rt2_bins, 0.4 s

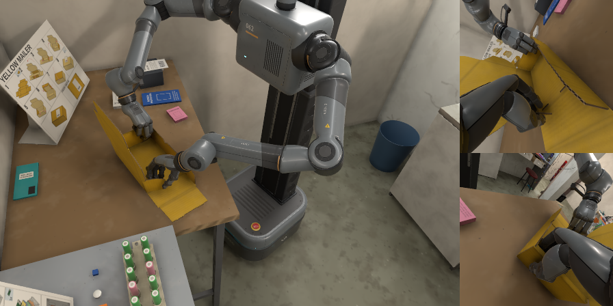R 492 -227 838, 9 -7 -99, -11 99 -8, 4, tips 17 37 122, 25 58 123, 6 55 122, -14 43 56. L 567 12 843, 42 -7 -90, -5 99 -10, 12, tips 17 -28 124, 24 -55 124, 6 -56 125, -14 -65 122. Base. Camera 908 673 1743, -48 -49 -72, -75 66 5

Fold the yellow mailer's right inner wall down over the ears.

0 128 128 128 128 128 128 255 128 128 128 128 128 128 128 128 128 128 128 128 128 128 128 128 128 128 255 130 109 122 127 136 124 128 132 126 128 131 127 128 128 128
